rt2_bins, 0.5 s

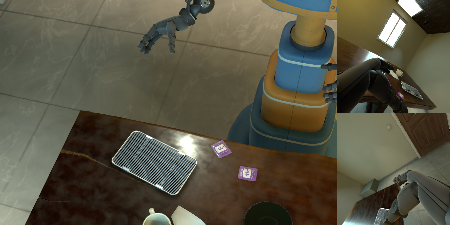R 278 -468 1009, 96 -6 -27, -13 -96 -25, 96, tips 17 -13 122, 29 106 124, 6 107 125, -18 107 121. L 271 82 996, 21 -94 -27, -97 -16 -19, 96, tips 17 13 122, 29 -106 123, 6 -107 125, -18 -107 121. Camera 1322 15 2271, -52 -24 -82, -30 95 -9

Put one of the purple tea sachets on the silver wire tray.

0 128 128 87 128 128 128 0 128 128 128 128 128 128 128 128 128 128 128 128 127 128 88 128 128 128 0 128 128 128 128 128 128 128 128 128 128 128 128
